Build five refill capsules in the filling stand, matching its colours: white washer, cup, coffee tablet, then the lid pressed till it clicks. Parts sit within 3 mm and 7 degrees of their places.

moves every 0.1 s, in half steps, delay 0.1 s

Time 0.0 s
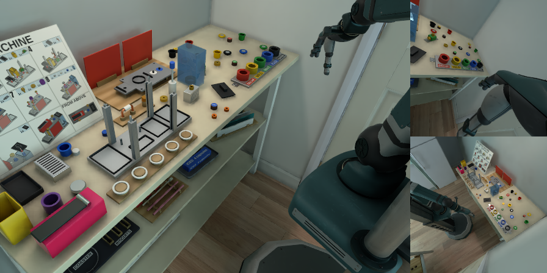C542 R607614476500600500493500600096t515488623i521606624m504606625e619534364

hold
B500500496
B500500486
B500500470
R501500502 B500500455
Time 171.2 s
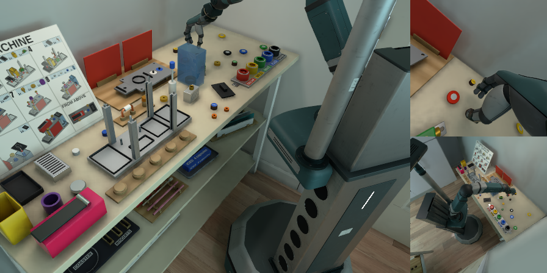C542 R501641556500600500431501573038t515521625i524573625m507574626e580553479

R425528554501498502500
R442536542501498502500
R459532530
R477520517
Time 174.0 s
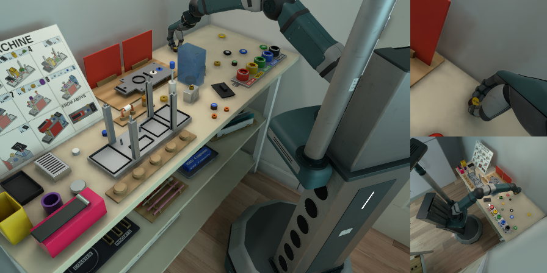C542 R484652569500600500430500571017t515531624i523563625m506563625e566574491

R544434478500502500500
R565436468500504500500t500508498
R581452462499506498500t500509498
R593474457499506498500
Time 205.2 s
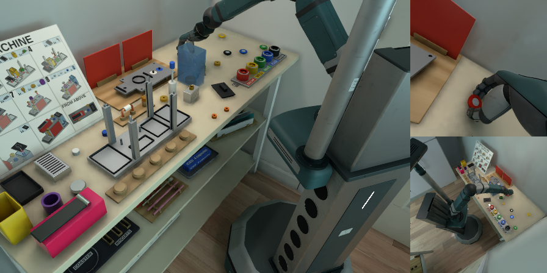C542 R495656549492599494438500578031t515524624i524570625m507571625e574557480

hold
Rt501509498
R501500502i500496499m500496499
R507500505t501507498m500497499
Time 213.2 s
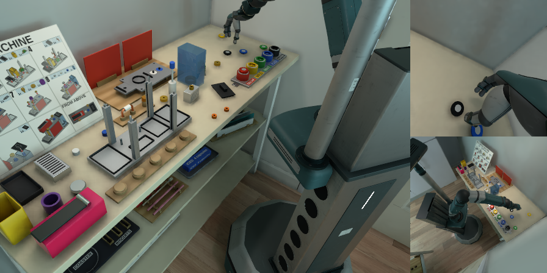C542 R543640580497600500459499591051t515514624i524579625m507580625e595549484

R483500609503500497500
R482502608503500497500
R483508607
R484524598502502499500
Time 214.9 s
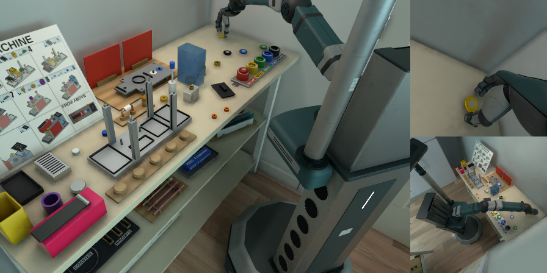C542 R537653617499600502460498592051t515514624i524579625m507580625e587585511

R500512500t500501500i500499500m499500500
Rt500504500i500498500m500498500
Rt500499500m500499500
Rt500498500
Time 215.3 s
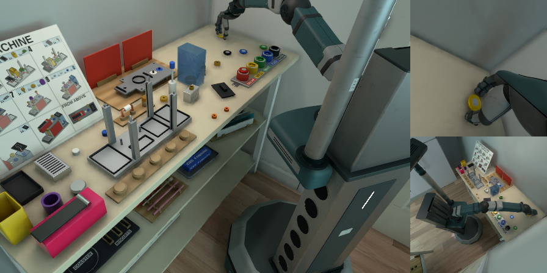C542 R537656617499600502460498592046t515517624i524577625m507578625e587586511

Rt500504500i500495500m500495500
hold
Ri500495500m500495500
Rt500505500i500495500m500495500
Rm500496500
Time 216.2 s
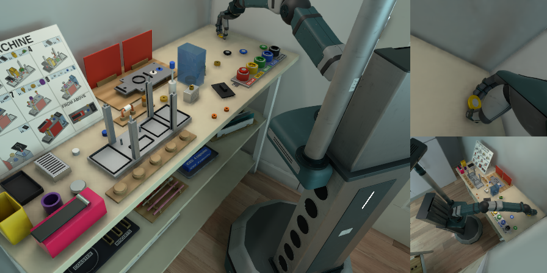C542 R537656617499600502460498592034t515521625i524570625m506570625e587586511

hold
R502496499t501510498i499495499m500495498
R502482496i500494499m500495498
R506460482
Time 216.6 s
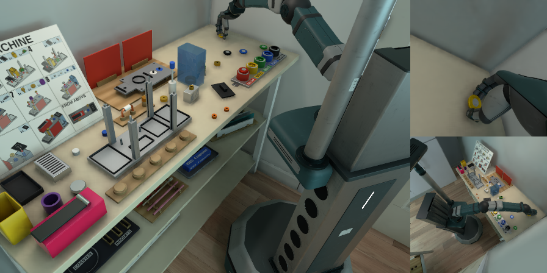C542 R537655617499600502460498592031t515523624i523569625m506569625e587586511

R511436464
R519432442
R526442423500498500500
R528464407
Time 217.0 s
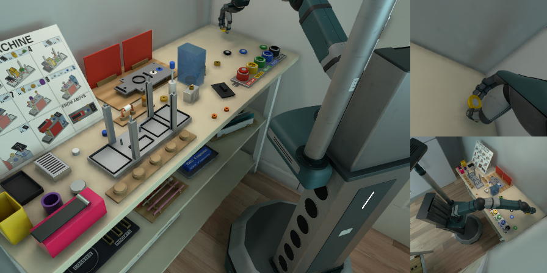C542 R540644608499600502460498592031t515523624i524568625m507569625e589573505

R530482397499498498500
R532496393499498498500
R534500392499498498500t500509498i499496499m500496499
R534500392499498498500
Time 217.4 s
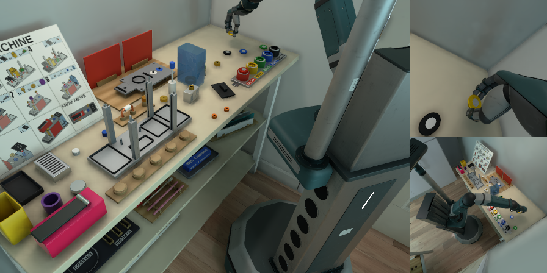C542 R546640587499600503459497591031t515523624i524568625m507569625e595553490

R534500392499496498500
R533500395
R533500395497496500500
R532500393
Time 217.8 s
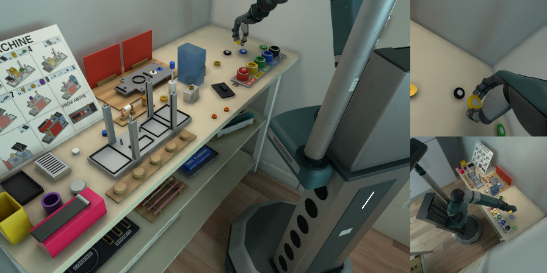C542 R553640565499600503457497590031t515523624i524568625m507569625e601542474

R532500390497496500500
R532502393499496498500
R532506399499494498500
R525510415
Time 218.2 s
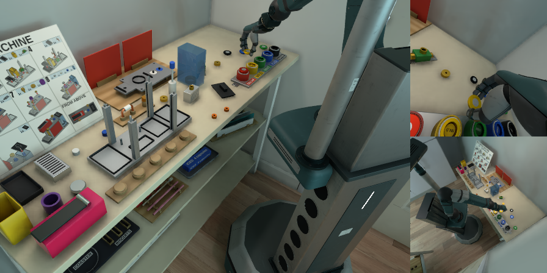C542 R560640543499600503454497589031t515523624i524568625m507569625e608535457

R516514439
R510512465497498500500
hold
hold
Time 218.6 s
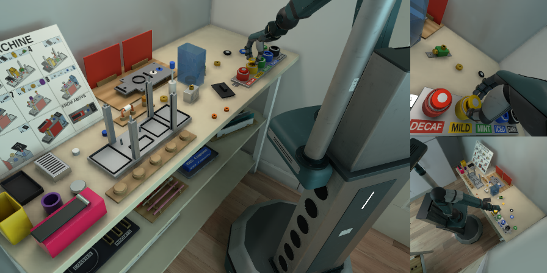C542 R564643531499600502452498588031t515523624i524568625m507569625e613533448

R498500501
hold
R500502500
R501508502
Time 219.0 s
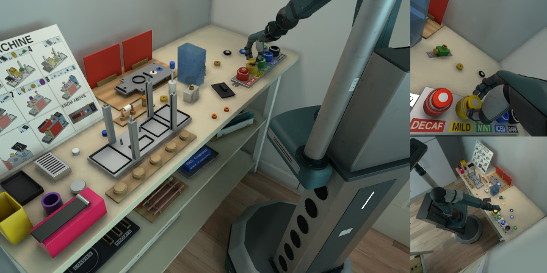C542 R563643531499600501452498588031t515523624i524568625m507569625e613533448

R500514503500500500500
R500514503
R500512500
R502508499
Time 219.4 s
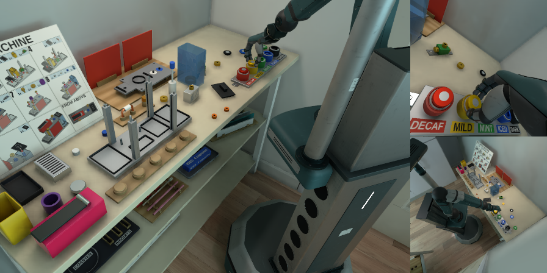C542 R563645532499600501452498588031t515523624i524568625m507569625e612533450

R500504500t501505499i500497499m500497499
Rt500501500i500499500m500499500
Rt500498500i500502500m500502500
R500500500t500496500i500505500m500505500
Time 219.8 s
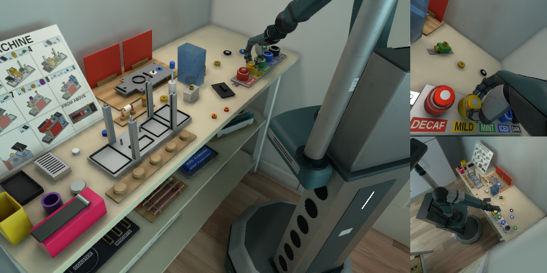C542 R563646532499600501452498588033t515521624i524569625m507570625e611533451

hold
Ri500504500
Rm500502500
Ri500502500
R501494504t500495500i500506500m500506500
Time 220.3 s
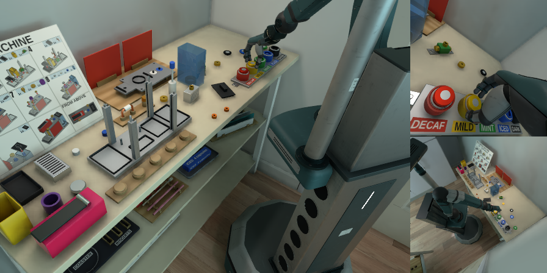C542 R563646532499600501452498588041t515518624i524574625m507574625e611533451

R504482507500502500500
R510474523500504500500t500496500
R518472545500510500500
R524478571500514500500
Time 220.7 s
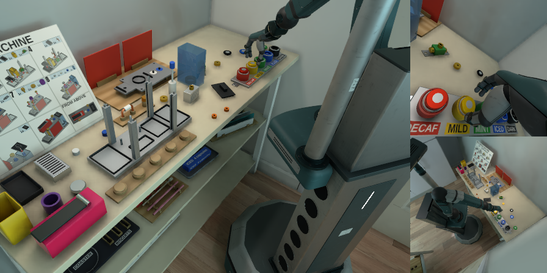C542 R565642535499600502454498589051t515514624i524579625m507580625e612533450

R533490590500516500500
R538498599500516500500
R541500602500516500500
R541500602500516500500
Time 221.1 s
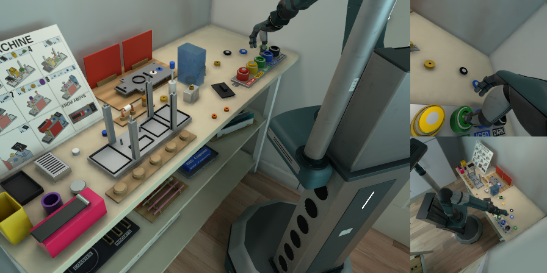C542 R572640555500600501466499594051t515514624i524579625m507580625e610536462

R541500602503514500500
R541502602503514500500
R541504602503514500500
R538514596500512500500
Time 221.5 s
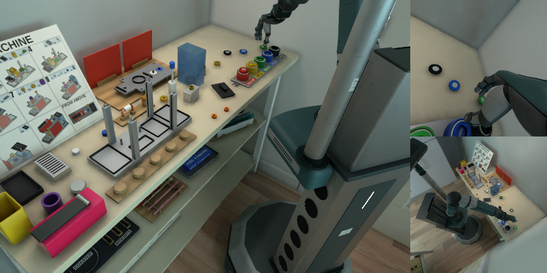C542 R580641576499600501476499597051t515514624i524579625m507580625e609542476

R535530586502510499500
R527540569502506499500
R519538544503504500500
R511526522
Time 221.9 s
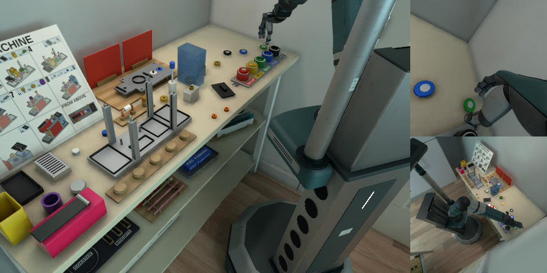C542 R585648591500600501481499598051t515514624i524580625m507580625e608549488

R505512509
hold
R502500499500500500500
R502500499
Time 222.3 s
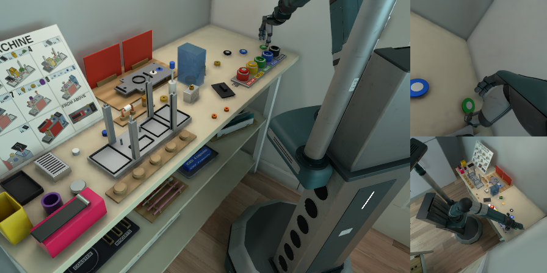C542 R586649592500600502481498598051t515514624i524579625m507580625e608550490

R500506500
R498518501
R498526501
R500530500
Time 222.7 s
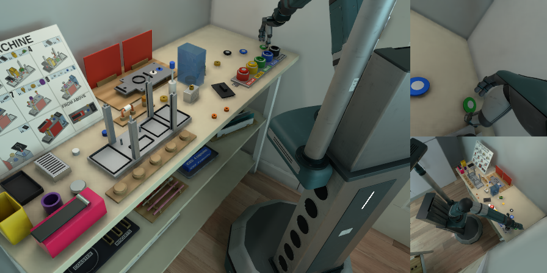C542 R586651592500600502481498598051t515514624i524579625m507580625e608551490

R500524500t500504500i499499500m500499500
R500516500t500508500i499497500m499497500
R500508500t500503500i500499500m500499500
Rt500499500i500499500m500499500
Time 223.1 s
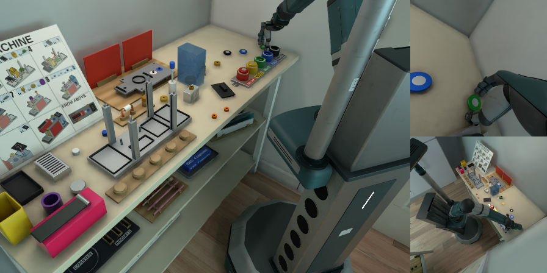C542 R586656592500600502481498598045t515518624i523578625m506578625e608552493

Rt500504500i500496500m500495500
Rm500495500
Rt500504500i500495500
R500502500t500504500i500496500m500495500
Rt500504500i500496500
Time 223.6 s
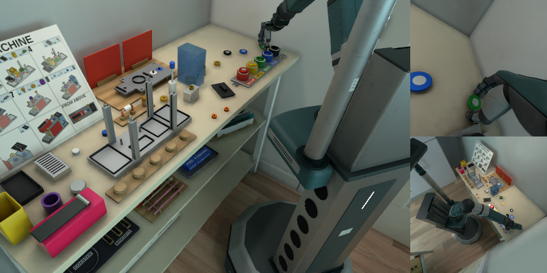C542 R586656592500600502481498598039t515520624i523574625m506574625e608553493

Ri500496500
Ri500499500m500499500
Rt501508498i500497499m500497499
R500500500t501511498i500496499m500496499
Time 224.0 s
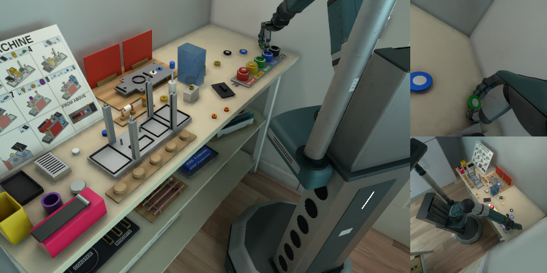C542 R585656592500600502481498598034t515521625i524570625m506570625e608552493

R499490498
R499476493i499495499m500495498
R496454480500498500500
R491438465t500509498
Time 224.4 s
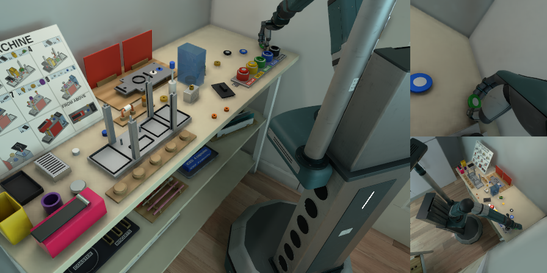C542 R585654591500600502481498598031t515524624i524570625m507570625e608551491

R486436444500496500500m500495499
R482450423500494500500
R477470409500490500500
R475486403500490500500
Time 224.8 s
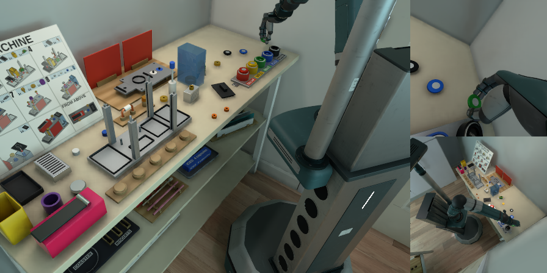C542 R582641578499600502478498597025t515527623i523567624m507567624e609541475

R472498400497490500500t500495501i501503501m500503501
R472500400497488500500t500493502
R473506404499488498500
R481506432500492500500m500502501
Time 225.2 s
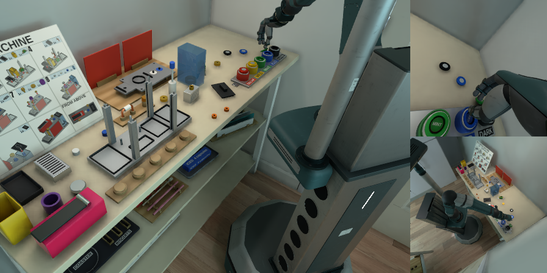C542 R578640560500600502471498596025t515528623i524568625m507567625e610537464

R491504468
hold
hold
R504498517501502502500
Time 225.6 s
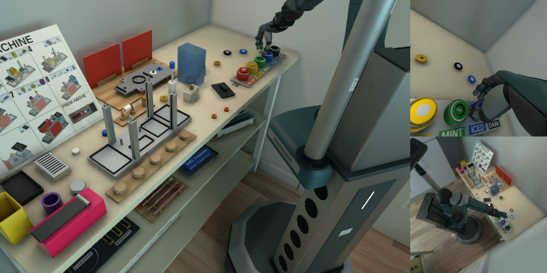C542 R575641552499600502468498595029t515525624i524569625m507569625e611535458

R510496539503506500500
R516498571501508502500
R520502594500510500500
R522518602500510500500
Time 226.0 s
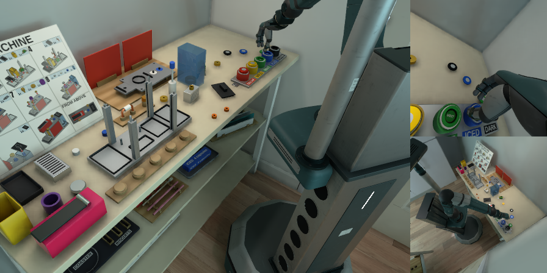C542 R577640559499600503471497596029t515525624i524569625m507569625e610536463

R523532597500510500500
R517536572
R514530546503504500500
R508518522
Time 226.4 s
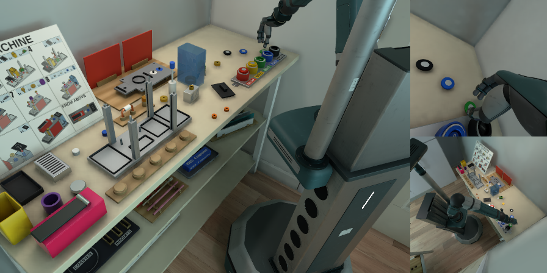C542 R581646578499600502477498597029t515525624i524569625m507569625e608543479

hold
hold
hold
hold
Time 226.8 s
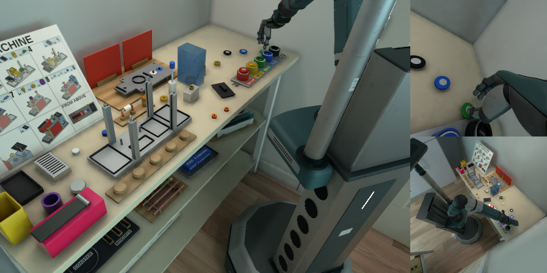C542 R582648581499600503478497597029t515525624i524569625m507569625e608545482

R502510514
R504520526500502500500
R503524521
R502516509
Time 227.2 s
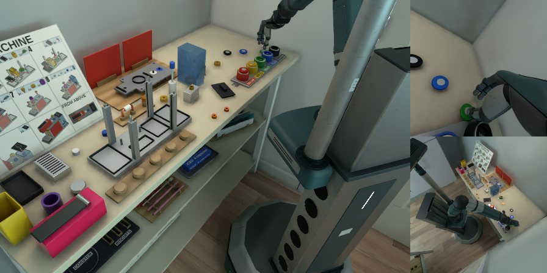C542 R582651584499600503479497598029t515525624i524569625m507569625e608547485

R502510499
R500506500
R495504504
R491506505500498500500
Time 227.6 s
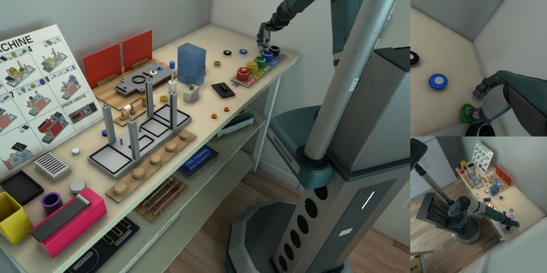C542 R582652584499600503479497598029t515525624i524569625m507569625e608548486

R487506506
R484504506500498500500
R488504505
Rt501500500
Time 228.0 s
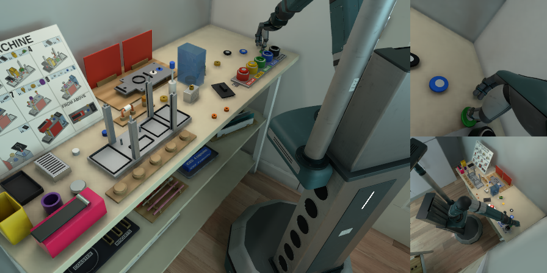C542 R580653586499600503477497597029t515525624i524569625m507569625e607549488

hold
hold
hold
R500492500t501486500i500512500m500512500
R499484498t501478500i500517500m500516500
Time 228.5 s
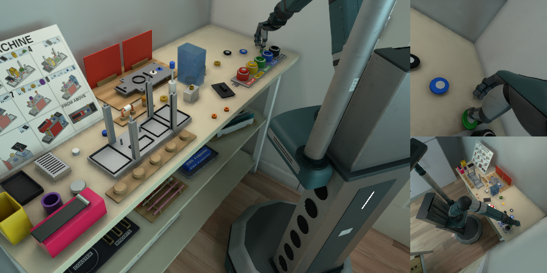C542 R580653586499600503477497597029t515525624i524569625m507569625e606549488

R496484493499498498500t500482500
R493492485496498498500t499493500i500507500
R488500484496498498500
R486504483496498498500t500502500
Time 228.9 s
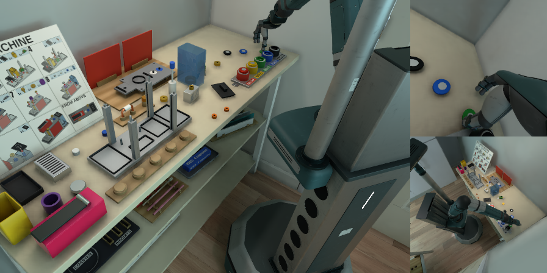C542 R578651583500600501476499597063t515507624i524585625m507585625e606547485

R491510489497498500500
R496514495
R502516499
R502514499
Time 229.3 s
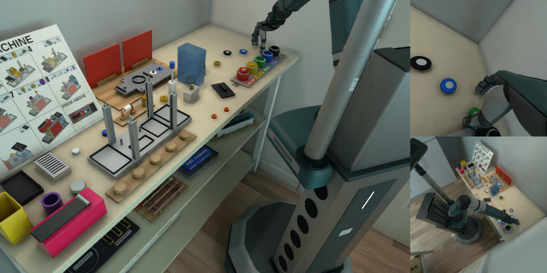C542 R577653582500600500475500597062t515508624i524585625m507585625e606548486

R502514499
R503512500
R507508505
R509502511500502500500
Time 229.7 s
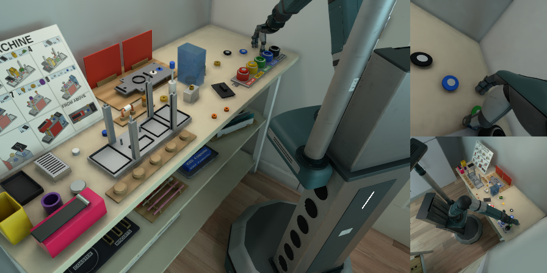C542 R578655582500600500475500597062t515508624i524585625m507585625e606549487

R513500515500504500500
R514500519500504500500
R515500521500504500500
R514500522
